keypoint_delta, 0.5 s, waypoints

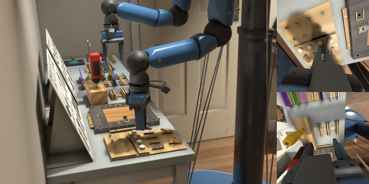R -130 400 1642, 1 100 0, 96 -1 26, 64. L -15 526 1176, 0 100 0, 28 0 96, 13. Base. Camera 585, -2 33 95, 100 5 0

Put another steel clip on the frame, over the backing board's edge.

R500500500 L454500569507501476488501525 B500500500
